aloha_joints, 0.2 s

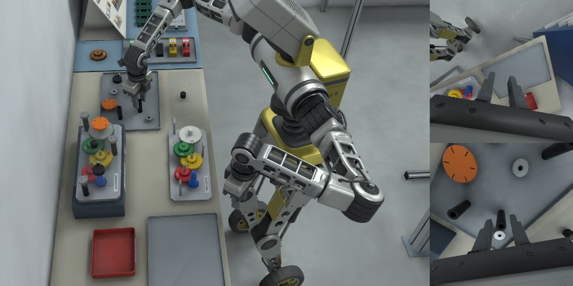R joints 95 60 -117 98 -91 68 90, 436 -323 906, 0 0 -100, -79 -61 0, 33. L joints 133 77 -114 122 -73 100 -9, 333 325 1121, 0 0 -100, 80 59 1, 26. Torso joints 466. Base. Camera 726 1016 2261, -27 -60 -76, -93 36 5
[2.325, 1.344, -1.993, 2.127, -1.272, 1.753, -0.159, 0.24, 1.657, 1.045, -2.036, 1.714, -1.582, 1.182, 1.573, 0.30, 0.466, 0.000, 0.000, 0.000]

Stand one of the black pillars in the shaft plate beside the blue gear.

[2.325, 1.344, -1.993, 2.127, -1.272, 1.753, -0.159, 0.24, 1.657, 1.045, -2.036, 1.714, -1.582, 1.182, 1.572, 0.00, 0.466, 0.000, 0.000, 0.000]
